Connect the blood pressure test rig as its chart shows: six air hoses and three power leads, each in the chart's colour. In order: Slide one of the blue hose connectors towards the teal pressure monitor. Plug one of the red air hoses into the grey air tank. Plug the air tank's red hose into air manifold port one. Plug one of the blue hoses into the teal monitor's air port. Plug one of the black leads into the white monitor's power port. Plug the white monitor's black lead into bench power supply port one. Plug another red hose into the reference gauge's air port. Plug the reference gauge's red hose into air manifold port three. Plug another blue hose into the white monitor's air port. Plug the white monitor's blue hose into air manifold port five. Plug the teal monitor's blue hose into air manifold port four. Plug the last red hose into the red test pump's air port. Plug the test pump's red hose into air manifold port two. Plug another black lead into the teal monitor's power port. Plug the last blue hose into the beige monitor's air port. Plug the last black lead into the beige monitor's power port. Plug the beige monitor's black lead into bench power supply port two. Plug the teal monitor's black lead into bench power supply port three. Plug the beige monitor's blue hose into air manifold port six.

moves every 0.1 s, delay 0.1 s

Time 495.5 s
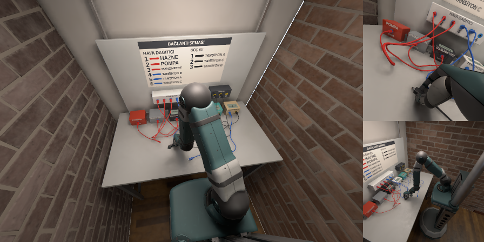C550 R485704361470595498494500600002t515534624i516559625m507544567e510567326 E493550

hold
R501501499501505505500m500501497
R502501499502511511500
R503502498504516518500
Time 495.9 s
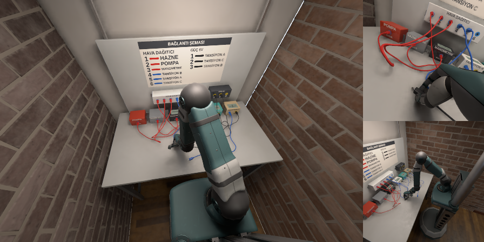C550 R485704361462593502502498600002t515535624i516559625m507545563e510569327 E493550

R504503497504518522500
R504504497504518524500
R504504498504517524500
R503504498503513520500
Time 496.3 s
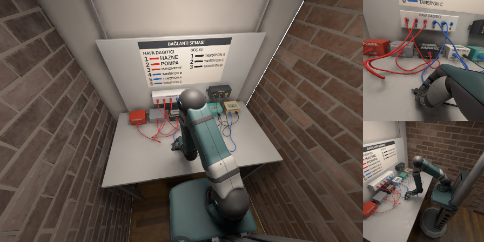C550 R486704361437575521528497596002t515535624i516559625m507545563e508581335 E493550

R502503498502508514500
R501502499501504507500
hold
hold
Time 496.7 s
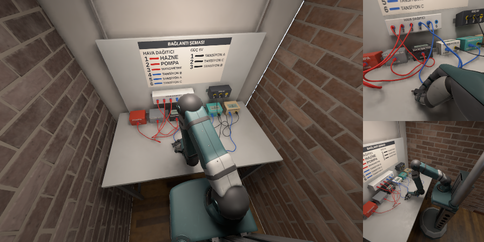C550 R486705361430566527536500593002t515535624i516559625m507545563e507587337 E493550

R498495504t502511496i502489496
R497487508t503517493i503483493
R498479512499501500500t503519493i503482493
R500472516499502501500i503481493
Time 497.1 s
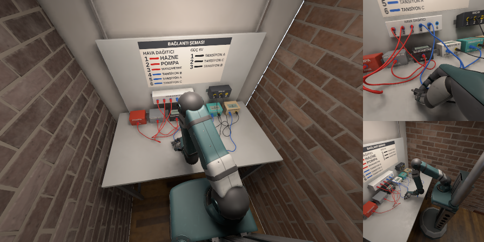C550 R485700364430566527536500593001t516535623i516559625m507545563e508580334 E493550

R505465521498504500500
R512459524497506500500
R521456524497508500500
R528457523496509500500
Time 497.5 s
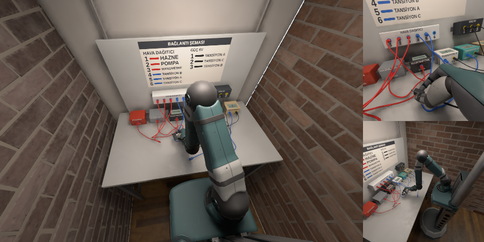C550 R490683373432567530544504590001t516535624i516558625m507545563e518562323 E493550

R534458521495510500500
R539460517495511500500
R543462512495512500500
R545463508495512500500
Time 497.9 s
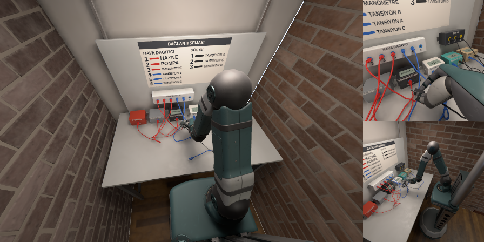C550 R506666381437569536558511581001t516535624i516558625m507545563e530547307 E493550

R547465504495513501500
R549466500494513501500
R550467496494514501500
R550468492495514501500
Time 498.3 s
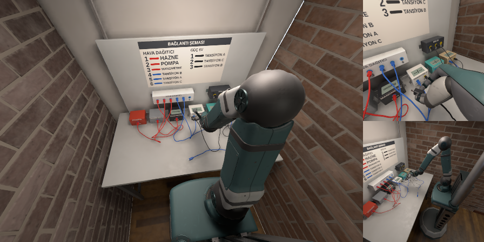C550 R525651381443571542572518567001t516535624i516558625m507545563e538539287 E493550

R549470486495514501500
R549470482494514501500
R547470478494514502500
R547471476495515502500
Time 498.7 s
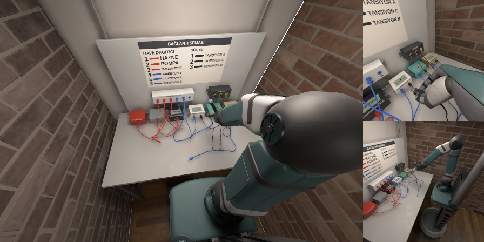C550 R545638374450572547583525549001t516535624i516558625m507545563e538536267 E493550

R548475477496516502500
R551480480498517502500
R554485487501518502500
R557489492503519501500
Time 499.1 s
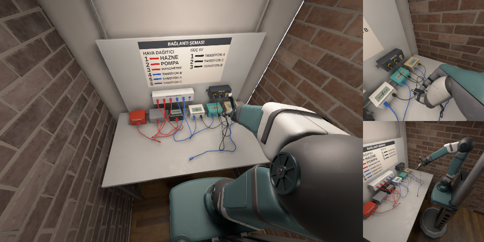C550 R566629366460572557592530527001t516535624i516558625m507545563e535537256 E493550

R560491491503519501500
R560492488504519501500
R558491484504518500500
R557492483504517500500
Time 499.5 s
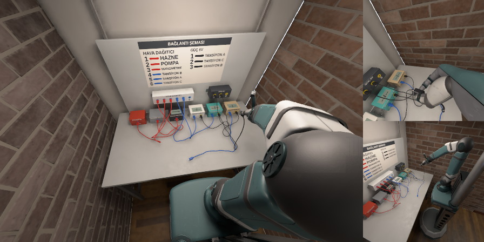C550 R589625362475567570595531504001t516535624i516558625m507545563e533537258 E493550

R551495493503515501500
R543501508503511502500
R528509529502504502500
R513516546500498503500
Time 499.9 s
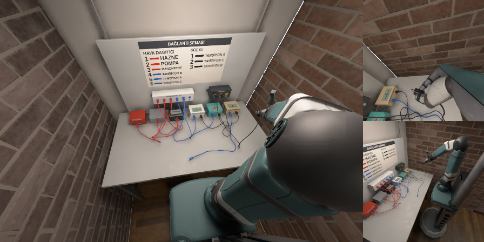C550 R606624366484564575594534491001t516535624i516558625m507545563e540536268 E493550

R503521553499495503500
R498524554499495503500
R494526554500495503500
R491528553500495503500
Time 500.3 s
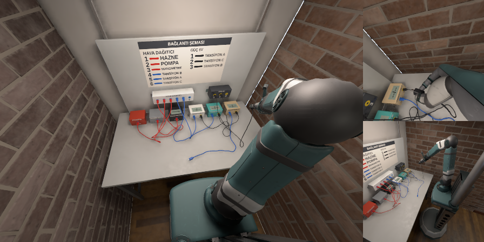C550 R606634388475564573592539497001t516535624i516558625m507545563e552540288 E493550

R488529552500495503500
R487529552500495503500
R486528551500495502500
R485528551500495502500
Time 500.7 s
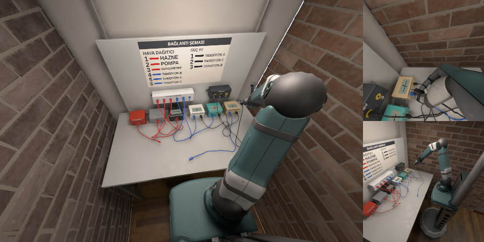C550 R601645410468564570591542503001t516535624i516558625m507545563e559549306 E493550

R484526552500495502500
R484523553500495501500
R487518546500496501500
R490513537500497500500
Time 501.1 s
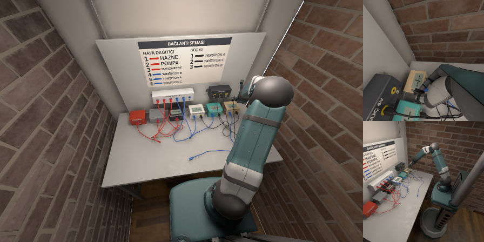C550 R595655430462564567589544508001t516535624i516558625m507545563e561561322 E493550

R493508527501497500500
R495505518
R497502509
hold
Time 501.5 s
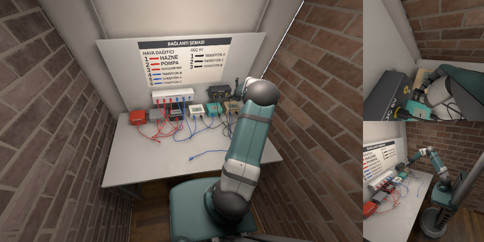C550 R593657439460564566589544511001t516535624i516558625m507545563e561567327 E493550

hold
hold
hold
hold
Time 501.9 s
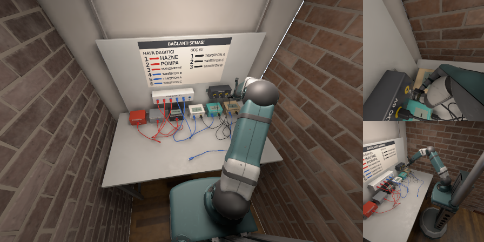C550 R593657439460564566589544511001t516535624i516558625m507545563e561567328 E493550

hold
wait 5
R500501502
R499502503
R498502504500499500500
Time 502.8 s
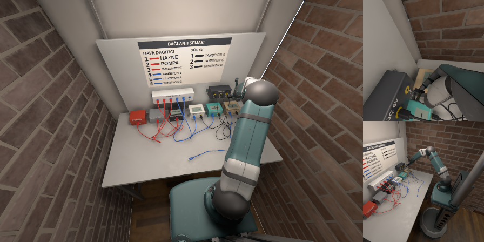C550 R593657440460563566589544511001t516535624i516558625m507545563e561568328 E493550

R499501505
R499500505
R499500505
R499499504
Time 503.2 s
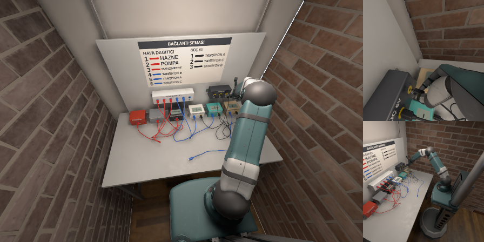C550 R592658442460564566589544512001t516535624i516558625m507545563e561569329 E493550

R500499503
R500500502499499500500
R501501503498498499500
R501500504497497499500
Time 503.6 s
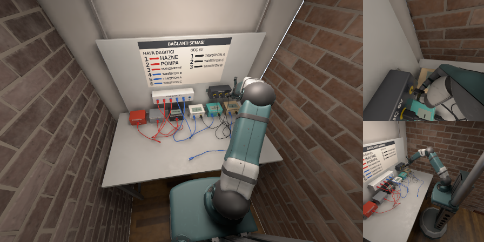C550 R592658443459565564589544512001t516536624i516558625m507545563e561570330 E493550

R501498504495496499500
R500496506493495499500
R499496507492495499500
hold
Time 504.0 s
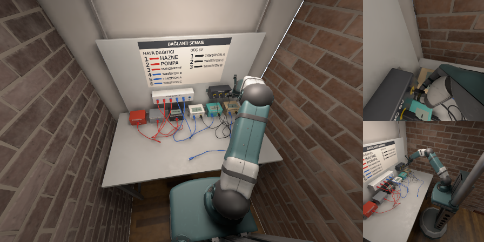C550 R592657444456571555589544513001t515536623i516559625m507545563e562573332 E493550

hold
hold
hold
R497500504501501501500t505528488i506471485
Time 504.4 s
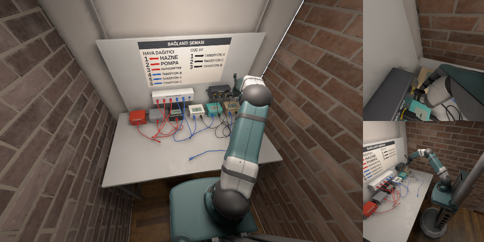C550 R592657444456572554589544513001t515536623i516559625m507545563e562573333 E493550

R496501505502503502500t506534482i508465479
R495500506t506535482i508464479
R494500508t507536481i508463478
R494499510501500500500t507535482
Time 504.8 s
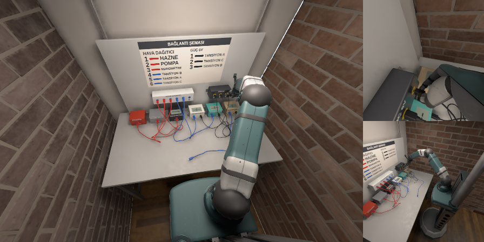C550 R592657445456570556588546511000t514537623i516559625m507545563e561573333 E493550

R493499510
R494500509t506536481
R494499509
R493500509
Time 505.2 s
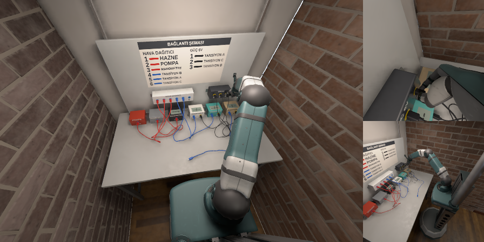C550 R591656446456570556588546511000t514538623i516559625m507545563e561574334 E493550

hold
R496501506
R500501503
R501501501
R500501500501499499500
